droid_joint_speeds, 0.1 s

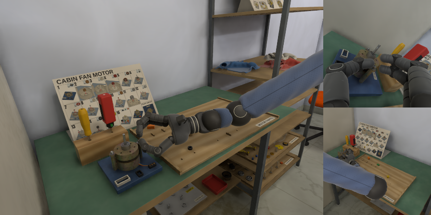R joints 47 45 -93 100 15 17 108, 715 34 104, 36 93 -6, 78 -27 57, 11, tips 0 -18 159, 15 16 160, -15 16 160. Torso joints 895. Base. Camera 193 267 445, 78 -50 -39, -56 -82 -7

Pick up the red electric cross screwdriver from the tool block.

[0.20, 0.16, -0.03, 0.32, -0.26, -0.41, 0.17, 0.91, 0.000, -0.029, -0.001, 0.000, 0.019, 0.000, 0.000, 0.019, 0.000, 0.000, 0.000, 0.000, 0.00]
